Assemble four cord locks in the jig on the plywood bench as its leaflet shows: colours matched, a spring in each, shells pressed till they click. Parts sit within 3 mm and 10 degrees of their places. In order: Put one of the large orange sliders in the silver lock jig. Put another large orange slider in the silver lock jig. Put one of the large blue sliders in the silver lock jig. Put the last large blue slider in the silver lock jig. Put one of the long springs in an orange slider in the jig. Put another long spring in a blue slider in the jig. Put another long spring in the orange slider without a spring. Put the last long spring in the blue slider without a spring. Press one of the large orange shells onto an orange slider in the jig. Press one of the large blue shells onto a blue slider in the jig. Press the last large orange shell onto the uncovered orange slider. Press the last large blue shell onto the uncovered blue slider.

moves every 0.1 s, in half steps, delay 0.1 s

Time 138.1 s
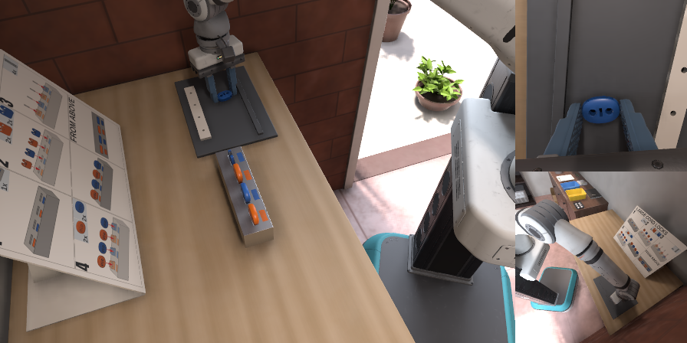C550 R472663443505600492413500451038e531553401

R500498500
R500492500
R500484500500500500490
R500474500
R500470500
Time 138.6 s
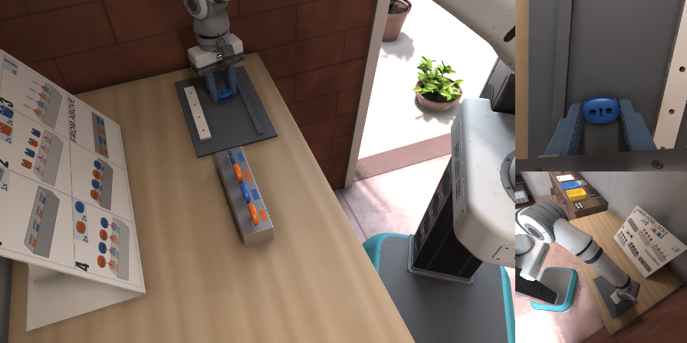C550 R472662443505600492413500451037e531552401

R500478500
hold
hold
hold
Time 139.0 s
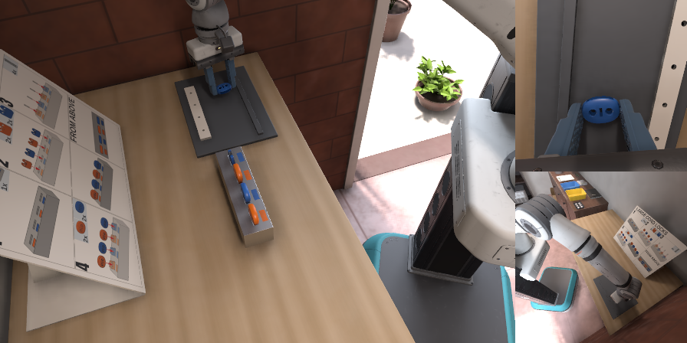C550 R472657443505600492413500452037e532550401

R502482482494528503500
R504464463486554503500
R505456453478572502500
R505462453474576501500
